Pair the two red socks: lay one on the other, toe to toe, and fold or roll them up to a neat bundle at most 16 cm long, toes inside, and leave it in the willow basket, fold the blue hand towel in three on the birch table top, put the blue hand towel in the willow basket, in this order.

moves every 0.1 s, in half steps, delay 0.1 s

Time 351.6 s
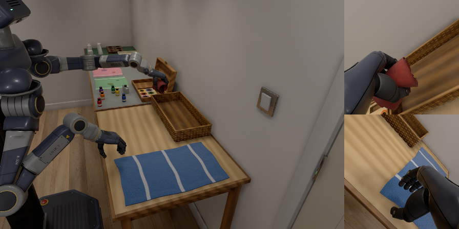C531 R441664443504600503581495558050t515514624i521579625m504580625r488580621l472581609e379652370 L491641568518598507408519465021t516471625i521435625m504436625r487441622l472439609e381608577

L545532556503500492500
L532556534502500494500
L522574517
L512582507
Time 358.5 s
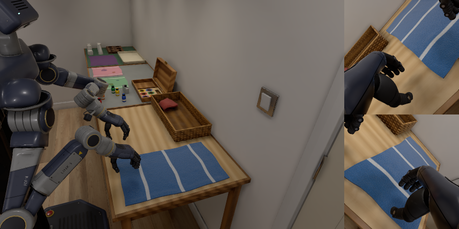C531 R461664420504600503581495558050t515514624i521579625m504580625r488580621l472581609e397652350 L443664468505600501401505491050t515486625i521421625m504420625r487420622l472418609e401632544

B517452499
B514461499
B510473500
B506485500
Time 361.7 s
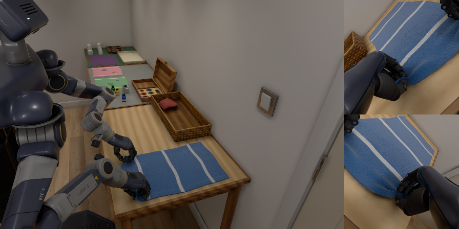C531 R472679401504600503581495558007t517541621i520562624m504564624r488564621l472566609e430619308 L454680448505600501401506491005t517457620i521440623m504436624r487437622l473434609e415637524

R505502504i500493499m500497500r500497500l500497500e509504504 L506500502t500494498i500505499r500503500l500503500
R505500504t500508498r500497500l500497500 L506500502i500505499m500503500l500503500
R505502504t500509497i500493498m500497499r500497500 L506502502t500493498r500502500
R505502504t500510497i500493498m500497499r500497500l501498500 L504502501i500506499m500503500l500502500
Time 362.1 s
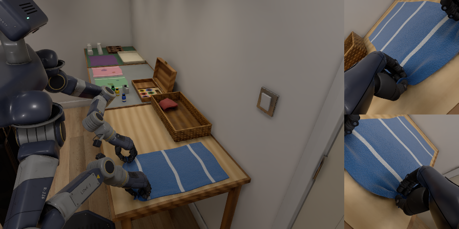C531 R473679402504600503581495558005t517540621i520560624m504562624r488561621l472562609e432618309 L455679449505600501401505491003t517458621i521441624m504439624r487440622l472438609e415637524

R505502504m500497499l501498500 L504500501t500492498r500502500
R505502504 L506502502t500491497i500507498m500503499l500502500
R503502502t500510496i500492498m500497500r500499500l500498500 Lr500502500l500502500
R502502501r500499500 L502500501t500490496m500503499r500502500
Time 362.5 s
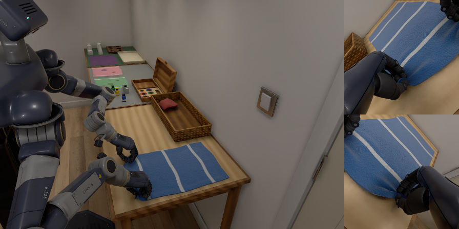C531 R474679403504600503581495558004t517541622i521560624m504561624r488558621l473560609e433619309 L456679449506600501401506491002t517458621i521441624m504440624r487442622l472440609e415636524

R504494501t500511496m500497499 L502494501i499508498
R508486503i500491497m500496499r500498500l500499500 L506486502
R511474506t500512496 L509474504l500501500
R511466506l500499500 L511466506t500489496m500503499r500501500
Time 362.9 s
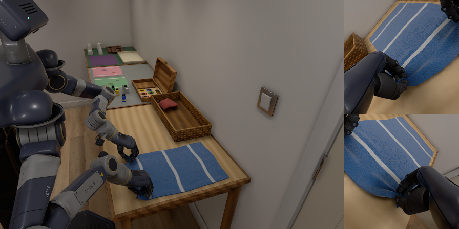C531 R476677403504600503581495558004t517541622i521560625m504560624r488557622l472559609e435618309 L458678449505600501401505491002t517458621i521441625m504441624r487444622l472441609e416636524

R509468504i499490497r500499500l500499500 L509468504i500509497l500501500
R505478504t500512495m501496498r500499500l500499500 L505478504
R502488501 L502488501m500504500r500501500l500501500
Rt500513495r500499500l500499500
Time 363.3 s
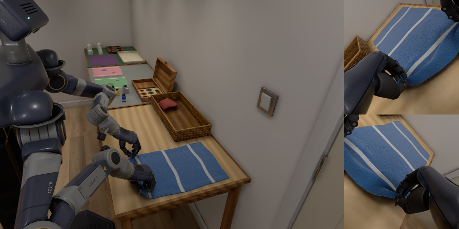C531 R478672404504600503581495558004t517541622i521560625m504560625r488556622l472558609e439615310 L460672450505600501401505491001t517457622i521441625m504441624r487445622l472442609e417634524

Rm500495499 Lt500488495m500504499
Ri500489497 Li499510496r500501500l500501500
Lm501504498
Rm500495498r500499500l500499500 Li499510497
R499500502t500515494i500489496m500495498 L499500502
L498500503
R498500503r500499500l500499500
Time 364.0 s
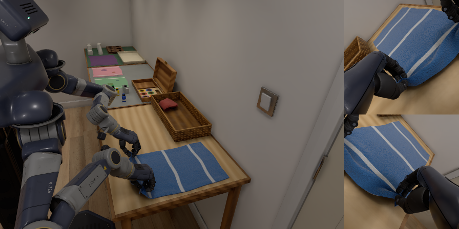C531 R478672404504600503581495558003t517541623i521559626m504559625r488554622l472556609e439615310 L460672450505600501401505491001t517458622i521441625m504443624r487446622l472444609e417634524

Rt500515494i499489496 Lt500487495
hold
Li500510496l500501500
Lr500501500
R504494501497500500500 L503496502500500503500
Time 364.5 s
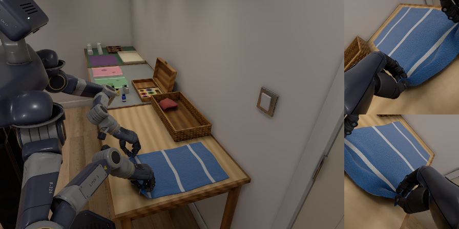C531 R478672404504600503581495558003t517541623i521559626m504559625r488553622l472555609e439615310 L460672450505600501401505491001t517457622i521441625m504442625r487446622l472444609e417634524

R512486504495500506500 L515486506500500507500e510488500
R531476508489500514500 L533476512498498516500e520478500
R551466515485500521500m501495498 L552466517498500526500e530468497
R564462525481500526500 L571464522496500532500e536460495
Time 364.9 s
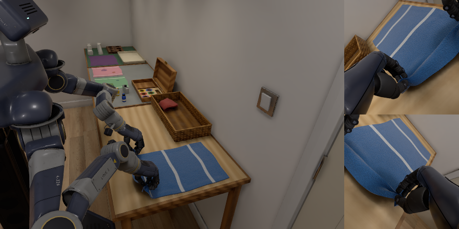C531 R483668405497600497581504558003t517541623i521559625m504559625r488553622l472555609e448611312 L465668452496600500401496490001t517457622i521441625m504443624r487447622l472445609e419632524

R575470530480500527500 L581470528496500532500
R579484534484500525500i499489496m500495498 L583484529497500530500
R579502534486500522500 L581502528497500528500
R573520529488500516500e558498570 L575520526497500520500
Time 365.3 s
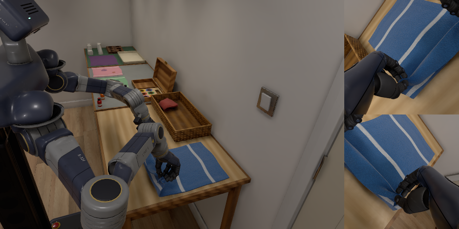C531 R499663412477596484578528556003t517540623i521558625m504558625r488553622l472555609e469600326 L482663458472596498404472491001t517458622i521441625m505443624r487447622l472445609e428624522

R564530525494500508500e539506554 L564530525498500509500
R551534518i500489496 L549536521
R538534513501502496500 L537536517501500496500
R526530509503502492500 L526530512500500493500
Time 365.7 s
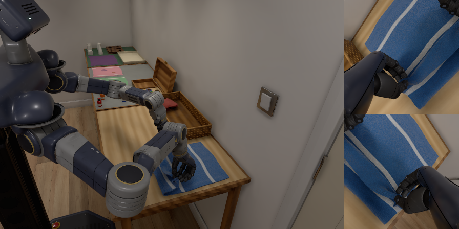C531 R512670417471594480576535554003t517540623i521558625m504558625r488553622l472555609e478602338 L495670462465594497407465492001t517458622i521442625m505443624r487447622l472445609e432623517

R515522506505500494500r500499500 L517520508500500493500
R509512504 L508512506
L500504503501498496500
hold
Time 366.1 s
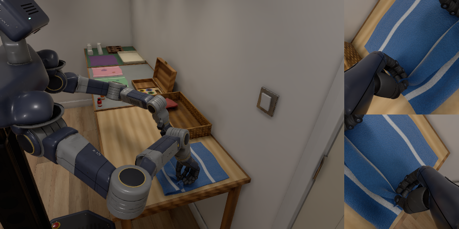C531 R516674418474595482578531555003t517540623i521558625m504558625r488553622l472555609e479605340 L499674464469595497405469492001t517458622i521442625m505443624r487447622l472445609e432625517

L497498500500500500500
hold
hold
Rt500513495i499491497m500497499r500502500l500501500 Lt500489495i499509497m500502499r500498500l500499500
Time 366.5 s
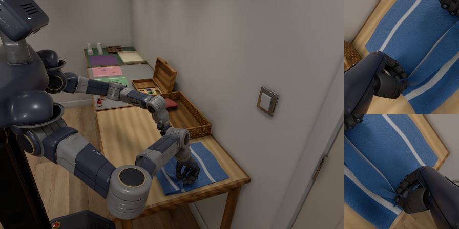C531 R516674418475595482578531555003t517540623i521558625m504558625r488552622l472555609e479605340 L499674464469595497405469491001t517458622i521442625m505443624r487447622l472445609e431625517

Rt499502499i499499499m500502500r500508500l500507501 Lt499500499i499501499m500497500r500493500l500493500
Rt498490501i500507500m500508500r500514500l500509500 Lt498512501i500493500m500491501r500489500l500489500
Rt498485501i500510500m500510500r500511500l500512500 Lt498516502i500490500m500490501r501492499l500487500
Rt499484501i500510500m500509500r500510500l501507500 Lt498517502i500490501m500491501r500491500l500492500
Rt500492500i500505500m500504500r500505500l500507500 Lt499509501i500495500m500496500r500493500l501494500
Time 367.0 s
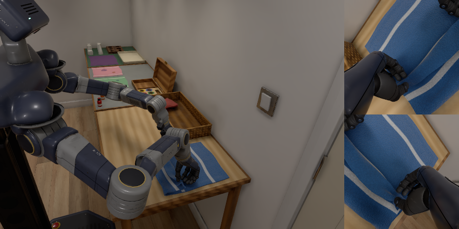C531 R516674418475595482578531555016t515533624i521563625m504564625r488564622l472564609e479605340 L499674464469595497405469491015t516466623i521436625m504436625r488438622l472435609e431625517

Rt500498500 Li500499500
Lr500498500
Lt500499500
hold
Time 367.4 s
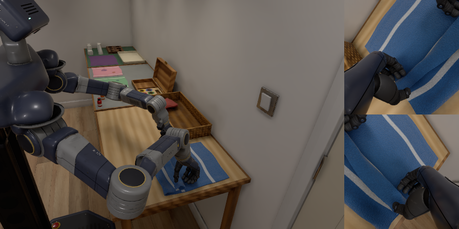C531 R516674418475595482578531555028t515525624i521569625m504568625r488569622l472571609e479605340 L499674464469595497405469491028t515475624i521432625m504432625r488431622l473429609e431625517

hold
R488498496503500492500 L488500496502500491500e493500510
R477498491508502486500 L476500492502498484500
R464498485515502479500 L463498490502498474500
R456500485519502474500 L457498488502498467500
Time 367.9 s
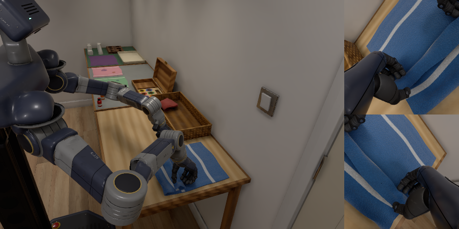C531 R513674417481597486580523555028t515525624i521569625m504568625r488569622l472571609e476606336 L496674463477597498403477490028t515474624i521432625m504432625r488431622l473429609e429625519

R467504491519502472500e450530450 L467504491503498465500
R488510499517500473500t500499500i500501500m500501500r500501500l500501500e457536468 L490510497504498468500t500501500i500499500m500499500r500499500l500499500
R514510505514500481500e474532485 L515510506502500477500
R533508512510500487500e495522504 L532506514502500484500
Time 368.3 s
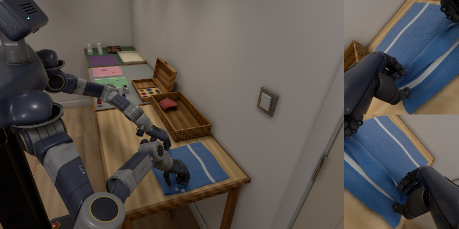C531 R509676416501600501582499557029t515525624i521569625m504569625r488569622l472571609e466613326 L492675461502600500401502489028t515475624i521431625m504431625r488431622l473429609e421632523

R547504517504500491500e512512517 L544504518500500490500
R552498521503500492500e522504524 L550500520500500493500
R552496521504500495500e525500526 L552498521499500494500
R551496518504500495500e525498526 L552496521499500494500
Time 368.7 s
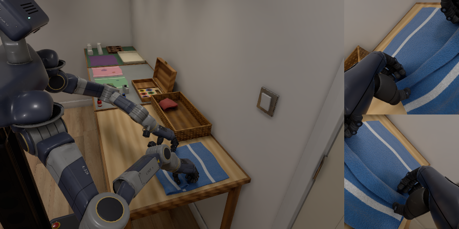C531 R520676420507600505582491556030t515524624i521569625m504569625r488570622l472572609e467616328 L503676465509600501401509489029t515475624i521431625m504431625r488430622l473428609e421632523

R553496519504500495500e524498528 L553496519502500494500
R553496519504500495500e526496532 L553494519502500494500
R553488522 L555488521500500497500
R556478522497500500500t500495500i500505500m500505500r500505500l501505500 L556480522499500502500t500505500i500495500m500495500r500495500l500495500
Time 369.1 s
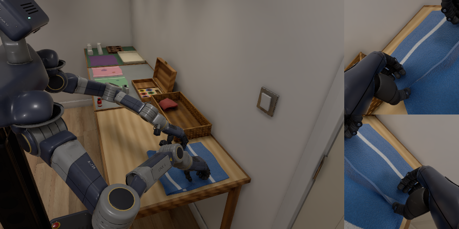C531 R532676424510599507582488556030t515524624i521569625m504569625r488570622l472572609e472615334 L515676470512599502401512489030t515475624i521431625m504431625r488430622l473428609e425629521

R559466524494502505500t500489500i500510500m500510500r500510500l501510500 L561466522500500507500t500510500i500490500m500490500r500490500l500490500e542458481
R565456523493502510500t500490500 L564456525499498512500e546450475
R576454522494504511500t500494500 L571454535497494510500e548450466
R584458515494508508500 L572460544498492509500e545454459
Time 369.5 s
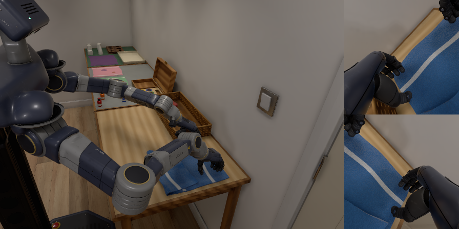C531 R546668429504600503583495556048t515515624i521579625m504578625r488579622l473581610e481607344 L529668475505600501401505488047t515484624i521422625m504422625r488421622l473419610e433621517

R572468511496510505500 L562468541500492507500e539462457
R552478507498508503500 L543478532499492504500e530472463
R528488503 L521486518
hold
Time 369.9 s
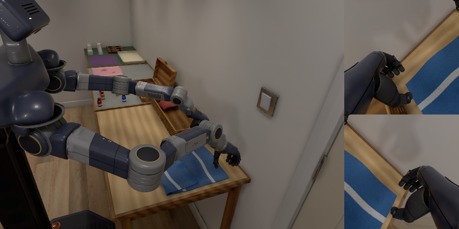C531 R561663431500600500586500551050t515514624i521579625m504579625r488580622l473581609e487603357 L541663483500600500402500482049t515485624i521421625m504421625r488420622l473418609e441613509

hold
L496500502
L499500502500500500500
hold
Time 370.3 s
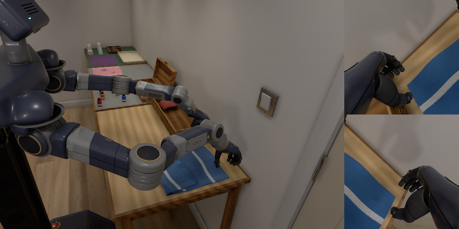C531 R561662431500600500586500551050t515514624i521579625m504579625r488580622l473581609e487603358 L541662483500600500402500482049t515485624i521421625m504421625r488420622l473418609e442612508

R497506500 L496506499
R496518499 L492518501500498500500
R494538501500498500500 L489538502500496500500
R494556501500494500500 L487558500500496500500
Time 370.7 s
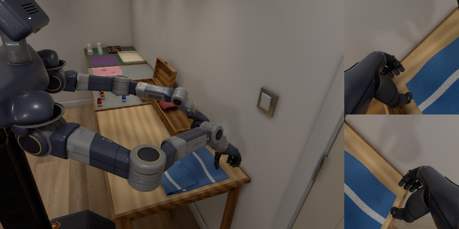C531 R561666431500600500586500551050t515514624i521579625m504579625r488580622l473581609e487604358 L541665483500600500402500481049t515485624i521421625m504421625r488420622l473418609e441613508

R494562501 L487564500500496500500
R494554501500498500500e498526513 L490554500
R494536501500498500500e500514513 L493536500500498500500
R496520499 L494520501
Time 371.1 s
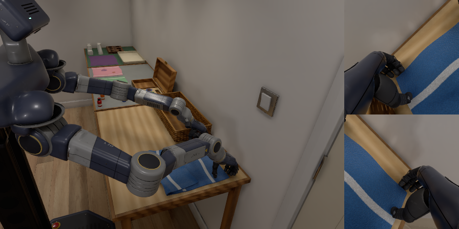C531 R560678431500600500585501553050t515514624i521579625m504579625r488580622l473581609e486611360 L539678483500600500402500479049t515485624i521421625m504421625r488420622l473418609e440619507

R496508499t500504500i500498500r500495500l500495500 L496508499t501496500i500501500r500505500l500506500
R492506497t501512499i500495500m500498500 L493506500t501488499i500505500m500502500
R491506496t501519497i500491499m500495499r500495500 L490506500500500500500t502481497i500509499m500505499r500505500
R491506496t502520496i500490499m500494499r500497500l500498500 L490506500t502480496i500511499m500506499r500503500
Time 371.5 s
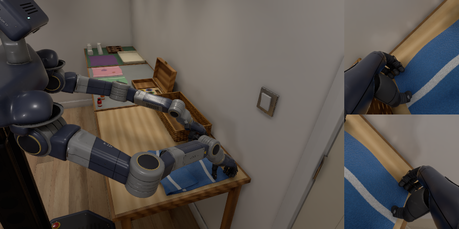C531 R559679431500600500584500554043t515519624i521577625m504579625r488576622l473577609e486612360 L539679483500600500402500479043t515480624i521423625m504422625r488424622l473424609e440620507

R491506496t501516497i500490499m500493500r500496500l500496500 L490506500t501484497i500510499m500507500r500504500l500503500
R490504493t501511498i500491499m500494500r500495500l500495500 L488504499t501490498i499509499m500506500r500505500l500505500
R489504492t500507499i499492499m500494500r500495500l500494500 L487504500t500493499i499508499m500506500r500506500l500506500
R489504492t500506499i499492499m500494500r500494500l500495500 L487504500t500494499i499508499m500505500r500506500l500506500
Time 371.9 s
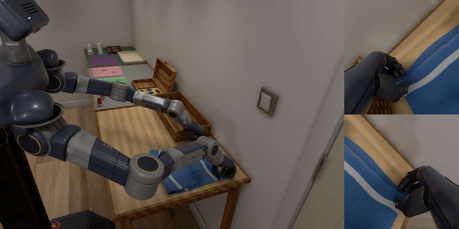C531 R558679430500600501584499554016t516538621i521567624m504571624r488571622l473573609e485612358 L537679482501600500402501479015t517462621i521433624m505430624r488429622l473428609e438621508

R490504493t500505499i500493499m500495500r500495500l500495500 L489502502t500495499i500507499m500505500r500505500l500505500
R492504491t500506499i500493499m500495500r500495500l500495500 L489502502t500495499i500506499m500504500r500504500l500504500
R492504491t500506498i500493498m500495499r500496500l500496500 L489504502t500495499i500506499m500504500r500504500l500504500
R490504490t500506498i500493498r500496500l500496500 L489504502i500506499m500504500
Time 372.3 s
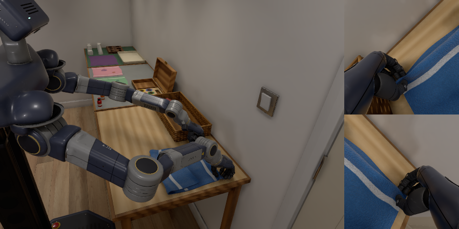C531 R557679430500600501584499554008t516542621i521563624m504566624r488565622l473566610e485612356 L536679482501600500402501479006t517457620i521438624m505435624r488435622l472434610e438622509

R490504490t500506498m500495500 L486502502t500495498i500507498m500504499r500503500l500503500
R490504493i500494499m500496500 L486504502t500494498i500508498m500505499r500503500l500503500
R492504491m500496500r500499500l500499500 L489504502
R490506490t501507498i499493499m500496500r500498500l500498500 L489504502r500502500
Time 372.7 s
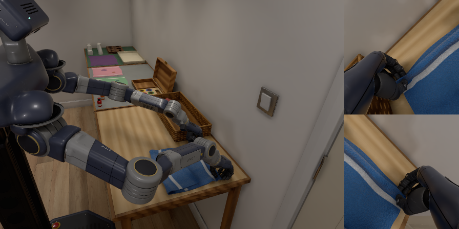C531 R555679429500600501584499554005t516542621i521561624m504564624r488561622l473563609e484612355 L534679481501600500402501479004t517457620i521438624m505437624r488439622l472437610e437622511

R490506490m500495499 L488504503t500493498l500501500
R490506490t501508497r500498500l500498500 L488504503m500504499r500501500l500501500e498496506
Rt501509497i500493498m500495499r500498500l500498500 L489504502i499509497r500501500
R496506492m500495499 Lt500493497r500501500l500501500
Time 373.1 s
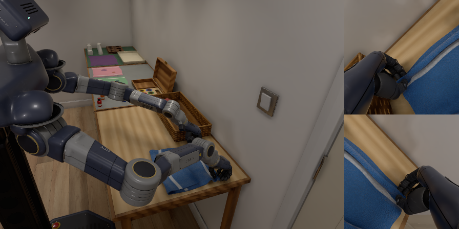C531 R554679428500600501584499554005t516542621i521560624m504563624r488559622l472561609e484612353 L533679481501600500402501479003t517456621i521438625m505438624r488441622l472439609e436622512

R496502492i500493498 L492500504t500492497i499510497r500501500l500501500
R492496491t501510496i499492498m500495499r500499500l500499500 L490494503m500504499r500501500
R490484490m500495499 L489482502l500501500
R484470491m500495499r500499500l500499500 L484468498r500501500
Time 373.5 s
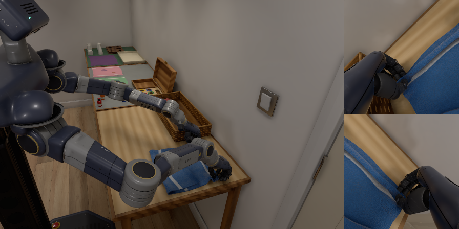C531 R553679427500600500584500554003t516542621i521560625m504561625r488558622l472560609e483611352 L531679481500600500402500479003t517456621i521438625m505439624r488442622l472440609e435622513

R484464491t501510496i500492497r500499500l500499500e498478483 L484464498
R488470493t501511496r500498500l500499500e500480490 L487472498m500504499
R494480495i500491497m500495498l500499500 L490482500
Li500510497l500501500
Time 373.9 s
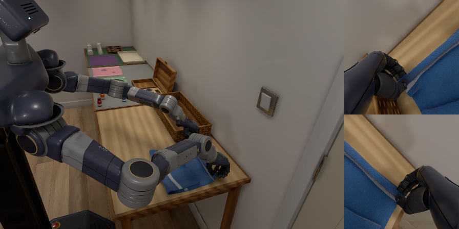C531 R550673426500600500584500554002t516542622i521559625m504560625r488556622l472558609e483608349 L529672480500600500402500479003t517456621i521438625m505439625r488443622l472440609e435620515

Rl500499500 Li500511497
Rt500512495 Lr500501500
Lt500491496m500504498
R492492497501500496500 L492494501501500498500
R482482497503500492500m500495498 L483484500502500494500t499490496
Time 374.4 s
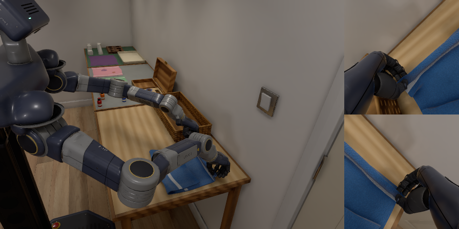C531 R551672426500600500584500554002t517542622i521559625m504560625r488555622l472557609e483607349 L529672480500600500402500479003t518457621i522439625m504440625r488443622l472441609e435620516

R469468492507500488500r500499500 L464472495504500485500
R452458487512500481500 L444460491505498476500e461510543
R434460481515500476500l500499500 L428462484506498472500l500501500e452516544
R420474470516500475500 L418474476506500472500e449530535
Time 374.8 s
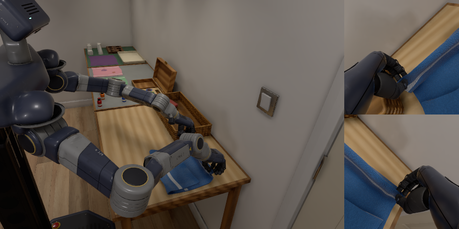C531 R545667425509599506584489554001t517543622i521559625m504560625r488555622l472557609e479607340 L522666479511599503403511478002t518456621i522438625m504440625r488444622l472441609e429621522

R415492467515500476500i499490497 L414492471506500475500e448542523
R416506465513500480500 L415508470505500476500e452544511
R424518468509500484500 L423520470503500482500e459542505
R435526474 L435528474502500491500e468536499
